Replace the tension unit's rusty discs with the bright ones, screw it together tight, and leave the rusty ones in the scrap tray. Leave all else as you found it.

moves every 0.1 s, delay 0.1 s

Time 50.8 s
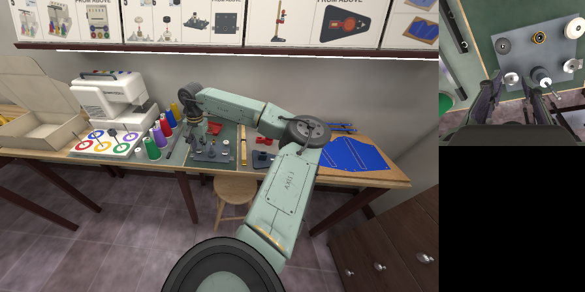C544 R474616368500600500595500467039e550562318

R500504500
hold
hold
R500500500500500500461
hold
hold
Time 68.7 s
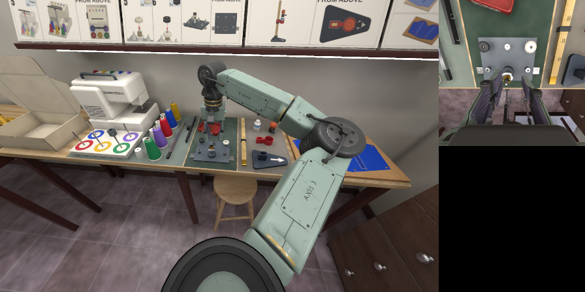C544 R494601369500600500599500490039e559558309

R527515527
R523520523
R517526517
R510529511
R503526505
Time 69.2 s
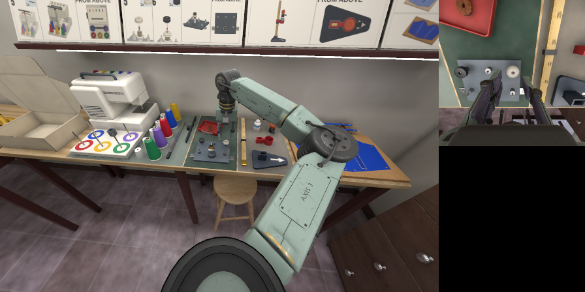C544 R505611380500600499599500489039e560564310

R501520501
R500513500
R500507499
hold
hold
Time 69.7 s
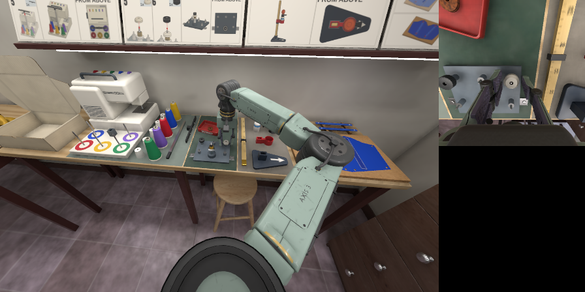C544 R506619381500600500599500490039e561568310

hold
R500500500500500500461
hold
hold
hold
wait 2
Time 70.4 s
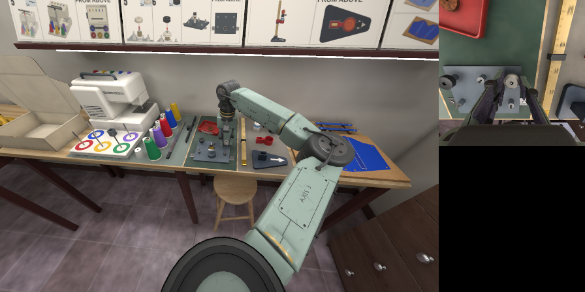C544 R506619381500600500599500489028e561568310

hold
hold
R500494500
R500482500
R497472497
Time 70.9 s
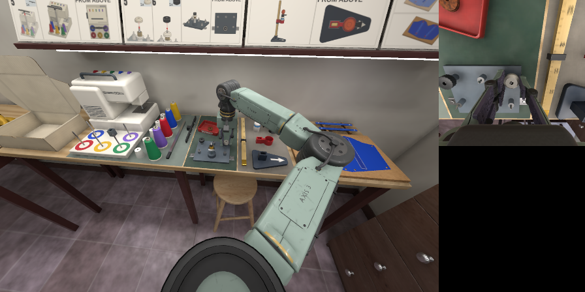C544 R506619381500600500599500489027e561568310

R492469492
R485470486
R479476478500500500500
R475482474
R474488473
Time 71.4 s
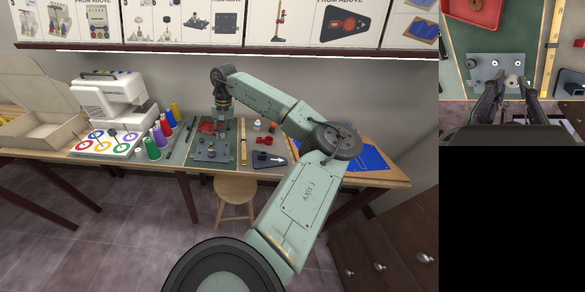C544 R500604375500600500599500490027e560560309

R477494476
R482498482
R489502490
R495506496
R500508499
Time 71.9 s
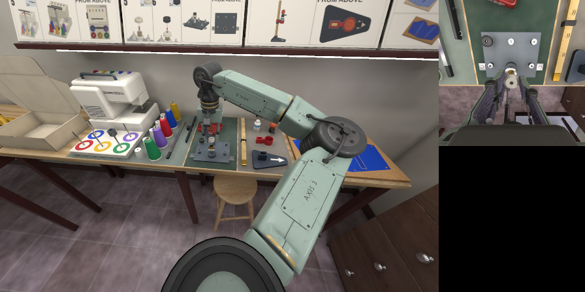C544 R490600364500600501599500490027e559557309

R501509500
R500507500
hold
hold
hold
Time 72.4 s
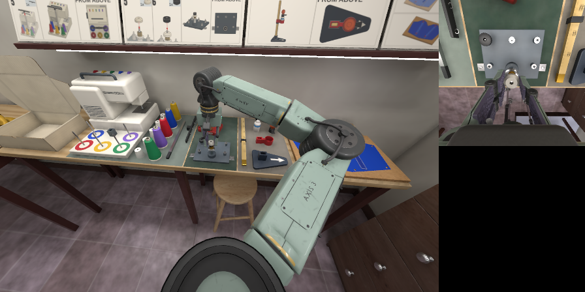C544 R489604364500600500599500490027e559559309

R500505500
R500510500
R500509500
R500505500
R500503500
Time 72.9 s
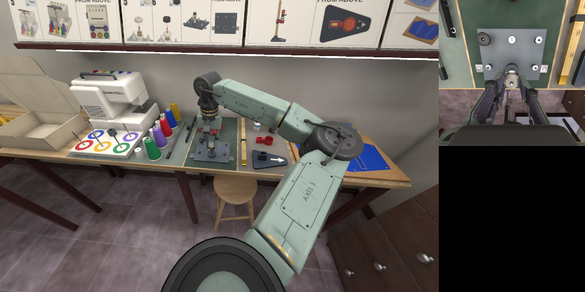C544 R489607364500600500599500490027e560560309

hold
hold
R500501501500500500512
hold
hold
hold
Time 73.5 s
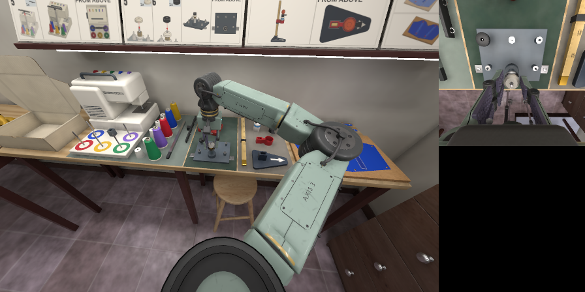C544 R489608364500600500599500490035e560561309

hold
hold
R500491500500498500500
R500477500500494500500
R498475503500491500500
R494488509500490500500
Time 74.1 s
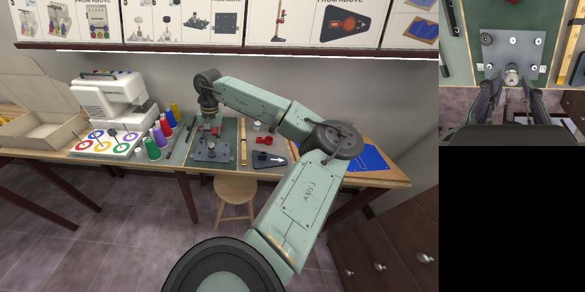C544 R489603364500600500600500494039e559559309

R489500517500490500500
R484506525500490500500
R481510530500490500500
R479514532500490500500
R482519529501490500500
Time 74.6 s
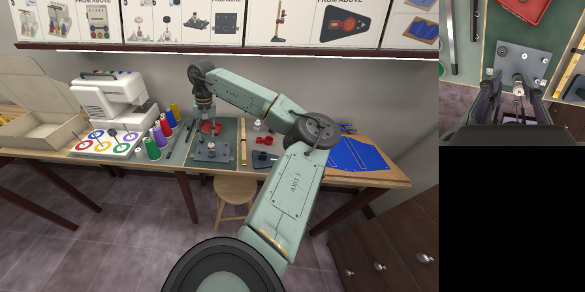C544 R482602374499600499599501513039e550559317

R487524521501490500500
R492526513501490500500
R496525505501490500500
R499520501501492500500
R500512500
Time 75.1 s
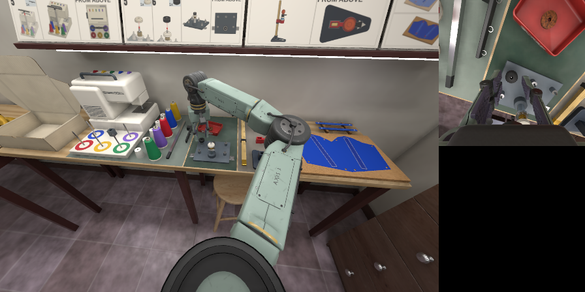C544 R476614384500600499595500532039e542566324

R501506500
hold
hold
hold
R500500500500500500461
hold
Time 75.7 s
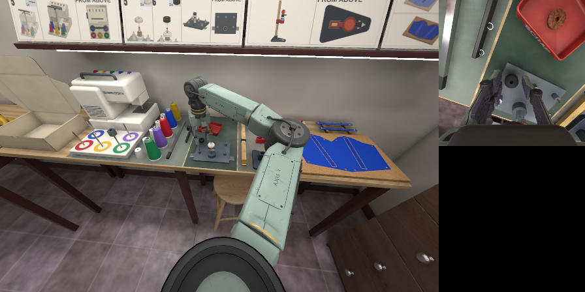C544 R476618384500600500594500534039e543568324

hold
hold
hold
hold
hold
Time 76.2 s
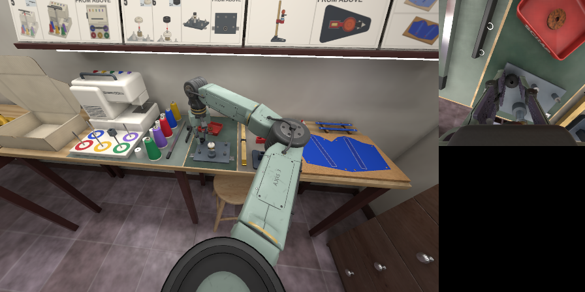C544 R476618384500600500594500534025e543568324

hold
R500495500
R500485500500501500500
R502475496500502500500
R506468491500502500500
